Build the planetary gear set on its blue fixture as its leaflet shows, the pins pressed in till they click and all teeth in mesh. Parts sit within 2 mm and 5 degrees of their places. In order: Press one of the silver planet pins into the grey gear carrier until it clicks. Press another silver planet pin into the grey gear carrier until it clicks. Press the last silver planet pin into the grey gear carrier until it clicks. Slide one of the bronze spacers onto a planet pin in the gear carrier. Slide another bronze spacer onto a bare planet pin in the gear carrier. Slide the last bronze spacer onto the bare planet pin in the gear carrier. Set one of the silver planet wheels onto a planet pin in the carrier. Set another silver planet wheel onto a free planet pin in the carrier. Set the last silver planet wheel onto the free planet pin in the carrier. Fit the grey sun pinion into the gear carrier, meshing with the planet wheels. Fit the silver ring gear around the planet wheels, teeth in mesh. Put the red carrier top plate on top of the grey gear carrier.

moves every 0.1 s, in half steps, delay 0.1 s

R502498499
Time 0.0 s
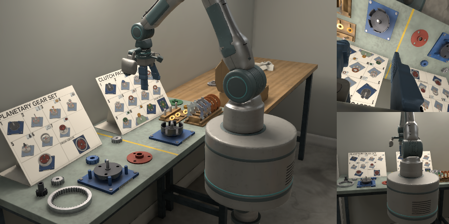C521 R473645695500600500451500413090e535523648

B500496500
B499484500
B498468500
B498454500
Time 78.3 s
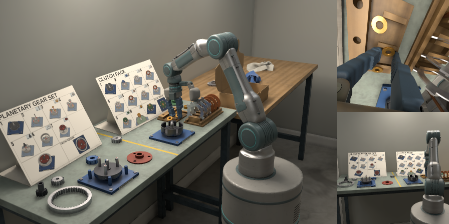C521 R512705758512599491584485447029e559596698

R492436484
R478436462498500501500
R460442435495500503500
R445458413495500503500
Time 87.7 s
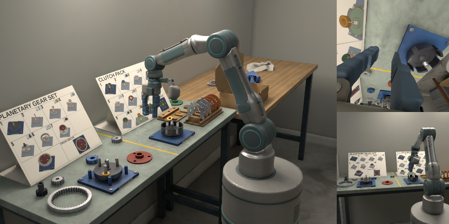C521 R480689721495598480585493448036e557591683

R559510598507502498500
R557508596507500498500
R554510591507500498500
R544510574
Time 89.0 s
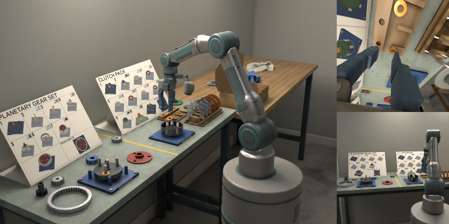C521 R499694754497599485584494447036e560595696

hold
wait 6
R501498496
R499498494
hold
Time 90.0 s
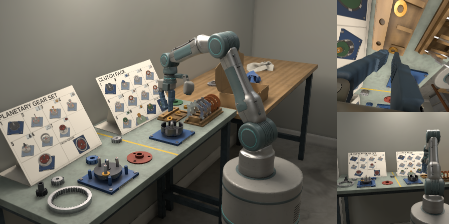C521 R499694754497599485584494447013e560595696

hold
hold
R499512498
R497524497502498500500
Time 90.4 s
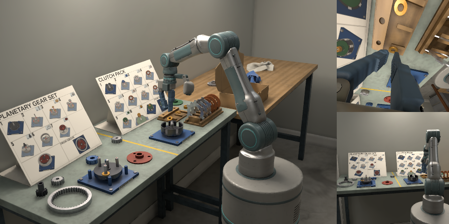C521 R499694753497599485584494447013e560595696

R497530495
R499526496
R500520498
R500516500
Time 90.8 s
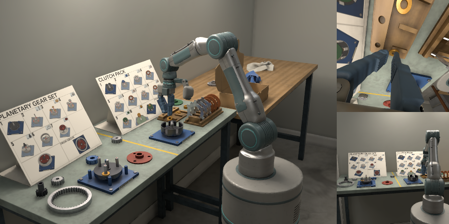C521 R498700753497599486585495447013e559596697

R500510498
R503506497
R507502496
R512500493
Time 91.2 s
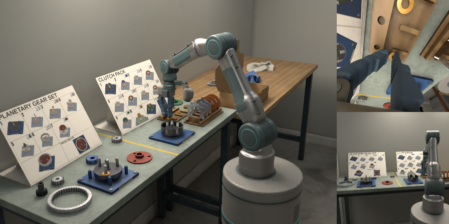C521 R498702753497599486585495447013e558596698

R514500491
R514500491
R514502491
R514500493
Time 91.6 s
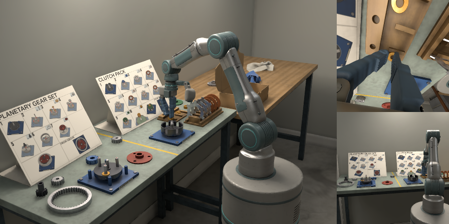C521 R501702752497599486585495447013e559595696

R510498494
R505494495
hold
hold
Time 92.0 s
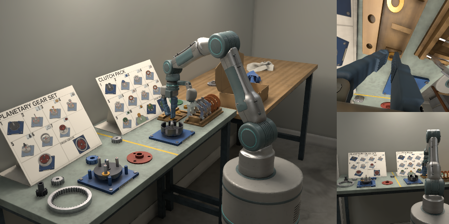C521 R502702751497599486585495447013e560595696

hold
R500490498500500500522
R501482496
R505474489504500493500
R509472481506500485500
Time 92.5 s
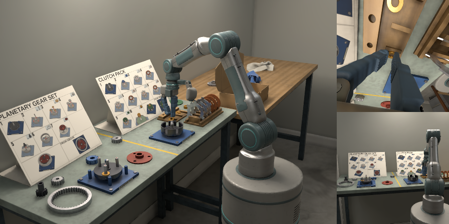C521 R502700751497599486585495447017e561594695

R512478474507500479500
R512488474507500481500
R509494481505498487500
R504496491
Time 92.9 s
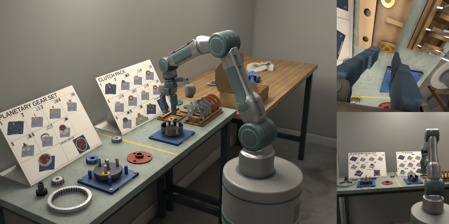C521 R504696747509599490584487447035e560593691

hold
hold
hold
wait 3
R500512498
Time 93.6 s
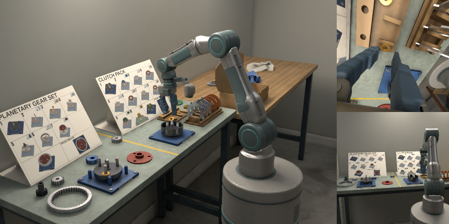C521 R504696746512599491584485447035e560593691

R496524499500502500500
R496532499
R496530499
R498526500
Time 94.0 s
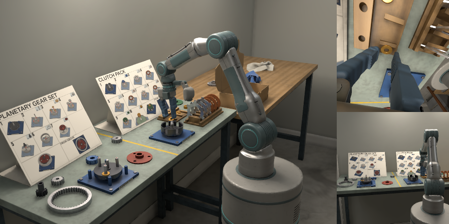C521 R504701746512599491583485447035e558594692

R498520500
R500510498
hold
hold
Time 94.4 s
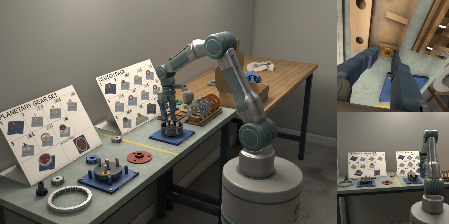C521 R503705746511599491583485447035e557595693

R500500498498500500500
hold
hold
R502500499500500500490
hold
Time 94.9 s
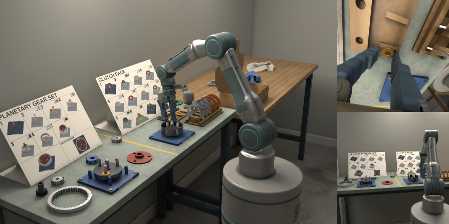C521 R503705746511599490583485447035e556595694

hold
R500498498
R500496498
R500480498500500500495
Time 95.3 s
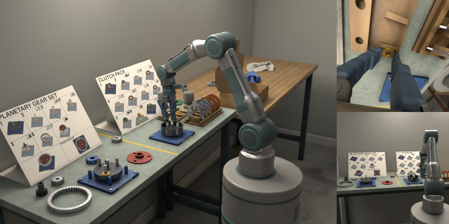C521 R503705746511599490583485447028e557595694

R501462496
R496450491
R488450481500502500500
R469456458498506501500
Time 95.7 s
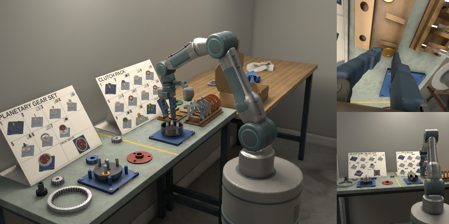C521 R503699746511599490583485447028e558594692

R450464435495508503500
R436474417495510503500
R429480409495512503500
R428484407495512505500
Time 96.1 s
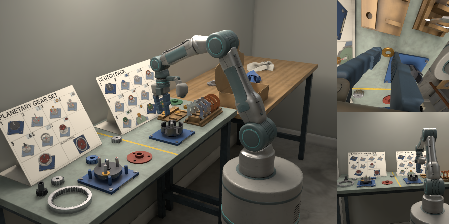C521 R496693737510599488581485443028e557592686

R427488409492514506500
R427488409492516508500
R428490407492516508500
R430488405492518508500
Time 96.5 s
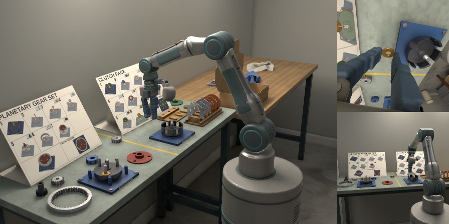C521 R479690716505599484575485435028e553592681

R432490404492518508500
R435488402492518508500
R437488401492518508500
R442488400494520509500
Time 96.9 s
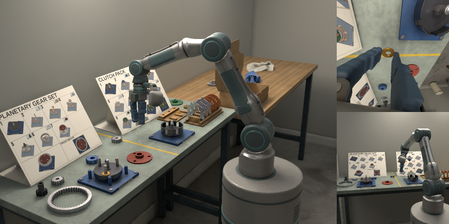C521 R464688696498598479567485427028e550593675

R444490398493520511500
R448488397493520511500
R451488396491518510500
R453488394494518509500
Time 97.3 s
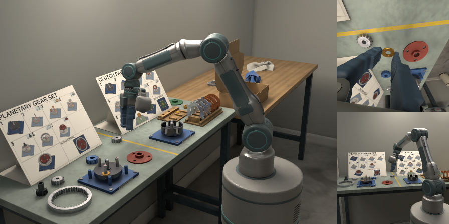C521 R453686675490597476557486419028e548592668

R456490393494518509500
R460488392494518509500
R462488392493518511500
R464488393495516511500
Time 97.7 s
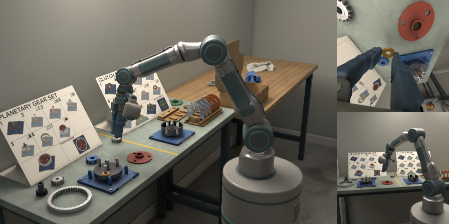C521 R444684655483595475548486414028e546592661

R466488391496516509500
R466488391496514507500
R468492394496512507500
R468496400496510507500
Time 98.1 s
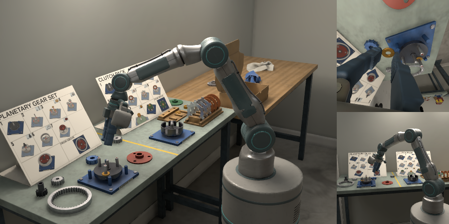C521 R436682630474593475537486408028e545593653

R472502409497508505500
R481510434499506504500
R491514461
R499508485
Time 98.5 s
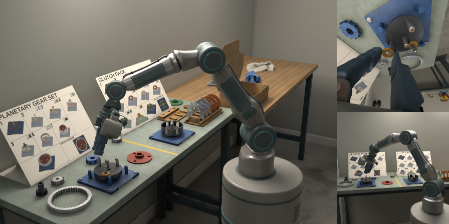C521 R430683613469592476533486406028e540596646

R500500498498500501500
hold
hold
hold
